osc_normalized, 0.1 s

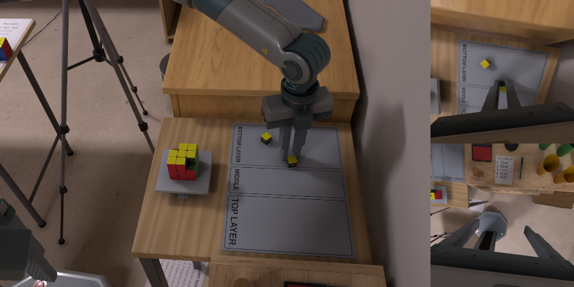R 422 -131 1196, 0 0 -100, 0 -100 0, 128. L 680 380 882, 0 0 -100, 93 36 0, 17. Base. Camera 648 -197 1603, -14 62 -77, 98 17 -5

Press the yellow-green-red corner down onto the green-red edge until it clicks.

[0.000, 0.000, 0.000, 0.000, 0.000, 0.000, -1.00, -0.045, -0.026, 0.081, 0.000, -0.006, -0.124, 0.85, 0.000, 0.000, 0.000]
